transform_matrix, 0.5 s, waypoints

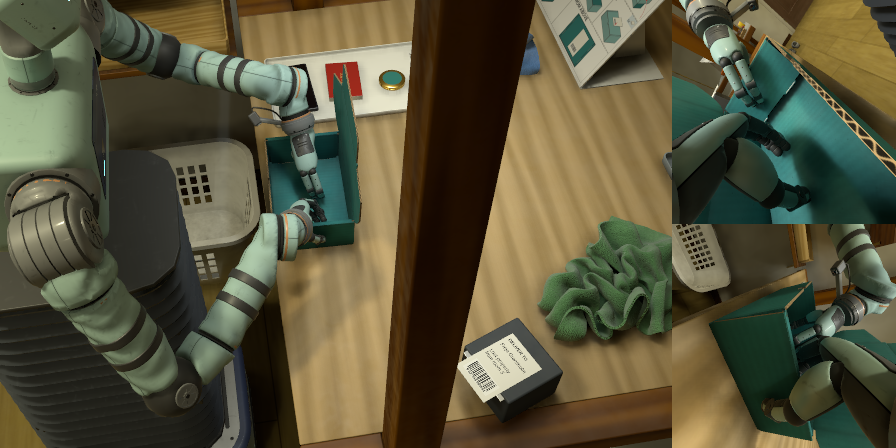R 420 -18 842, 53 9 -84, 0 99 10, 29, tips 13 21 104, 18 65 105, 4 60 105. L 425 118 815, 18 0 -98, -10 99 -2, 45, tips 10 -10 104, 17 -66 105, 4 -69 105. Base. Camera 309 -953 2082, 9 60 -79, 99 -17 -1
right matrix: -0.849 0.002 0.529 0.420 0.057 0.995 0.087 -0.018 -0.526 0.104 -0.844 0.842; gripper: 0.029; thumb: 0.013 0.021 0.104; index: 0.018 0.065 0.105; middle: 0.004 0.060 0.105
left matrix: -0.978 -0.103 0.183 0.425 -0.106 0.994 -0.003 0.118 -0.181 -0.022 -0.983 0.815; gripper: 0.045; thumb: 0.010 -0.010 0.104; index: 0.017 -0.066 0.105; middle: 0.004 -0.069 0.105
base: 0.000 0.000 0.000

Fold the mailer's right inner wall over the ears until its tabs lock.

right matrix: -0.823 0.055 0.566 0.424 0.056 0.998 -0.017 -0.023 -0.566 0.018 -0.824 0.834; gripper: 0.004; thumb: 0.014 0.030 0.102; index: 0.017 0.056 0.105; middle: 0.004 0.055 0.105
left matrix: -0.978 -0.102 0.180 0.426 -0.105 0.994 -0.008 0.119 -0.178 -0.027 -0.984 0.806; gripper: 0.046; thumb: 0.013 -0.010 0.105; index: 0.018 -0.069 0.106
